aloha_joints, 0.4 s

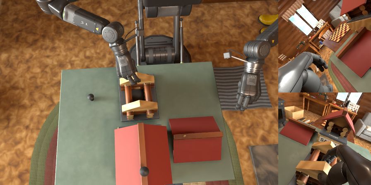R joints 90 74 -91 135 52 -53 78, 425 -198 922, 7 34 -94, 100 2 8, 24, tips 14 27 124, 23 66 125, 6 66 125, -10 43 56, -22 42 51. L joints 94 59 -96 112 37 -48 59, 575 219 933, 35 0 -94, -90 26 -33, 42, tips 14 -18 124, 24 -75 125, 6 -75 126, -10 -40 66, -21 -39 60. Torso joints 244. Base. Camera 854 -219 1850, -36 3 -93, 7 100 0
[1.641, 1.024, -1.676, 1.957, 0.652, -0.834, 1.029, 0.44, 0.014, -0.018, 0.124, 0.024, -0.075, 0.125, 0.006, -0.075, 0.126, -0.010, -0.040, 0.066, -0.021, -0.039, 0.060, 1.567, 1.299, -1.588, 2.355, 0.904, -0.920, 1.359, 0.25, 0.014, 0.027, 0.124, 0.023, 0.066, 0.125, 0.006, 0.066, 0.125, -0.010, 0.043, 0.056, -0.022, 0.042, 0.051, 0.244, 0.000, 0.000, 0.000]

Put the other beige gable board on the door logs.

[1.641, 1.024, -1.676, 1.957, 0.652, -0.834, 1.029, 0.44, 0.014, -0.017, 0.124, 0.024, -0.075, 0.125, 0.006, -0.075, 0.126, -0.010, -0.040, 0.066, -0.021, -0.039, 0.059, 1.534, 1.300, -1.598, 2.351, 0.855, -0.893, 1.379, 0.09, 0.017, 0.048, 0.118, 0.022, 0.053, 0.122, 0.006, 0.058, 0.123, -0.010, 0.043, 0.056, -0.021, 0.042, 0.051, 0.244, 0.000, 0.000, 0.000]
